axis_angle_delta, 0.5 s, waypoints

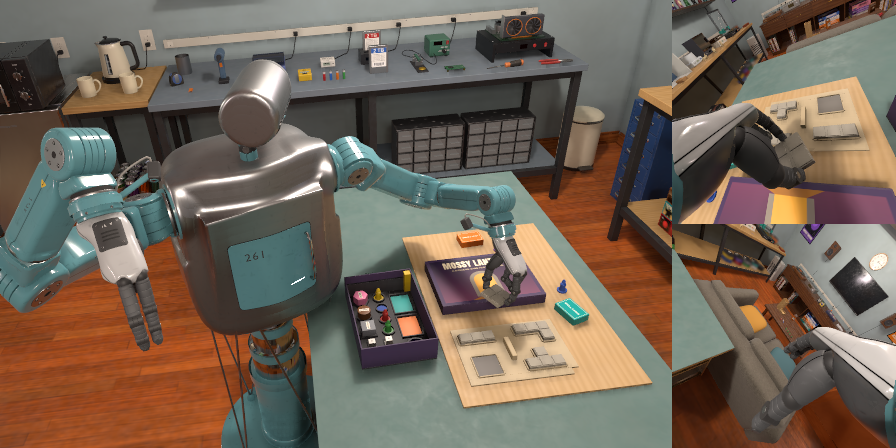R 489 -287 474, 0 0 -100, 100 0 0, 96, tips 15 -12 123, 21 106 124, 4 106 125. L 375 467 85, -3 -28 -96, -98 -17 9, 32, tips 15 -14 124, 15 -78 125, 6 -45 63. Base. Camera 1099 -266 958, -76 34 -56, 44 89 -6

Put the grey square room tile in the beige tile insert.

right position: 0.0 0.0 0.0
left position: 11.0 -10.9 -0.4; rotation: -0.07 0.06 -1.00 28.2; gripper: 1.7; thumb: 0.1 -1.3 -0.1; index: 0.1 1.2 -0.1; middle: 0.0 0.0 0.0
base: 0.0 0.0 0.0
